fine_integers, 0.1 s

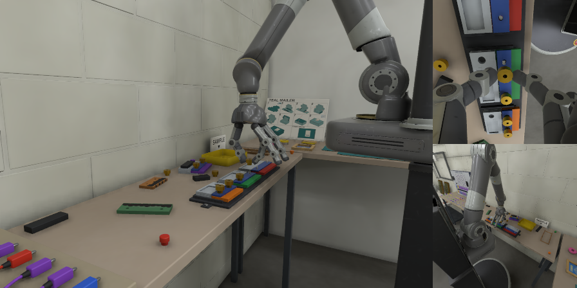R 393 178 884, -5 -1 -100, -99 -12 5, 20, tips 0 -23 176, 30 111 167, 0 21 178, -30 111 167. Base. Camera -129 963 1085, 64 -75 -17, -76 -65 1
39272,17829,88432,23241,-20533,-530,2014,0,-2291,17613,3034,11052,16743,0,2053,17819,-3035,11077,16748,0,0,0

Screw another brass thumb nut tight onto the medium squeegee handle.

39208,17615,87422,23390,-20233,-507,551,0,-1948,17522,3034,11058,16736,0,1511,17664,-3034,11043,16770,4,1,-4
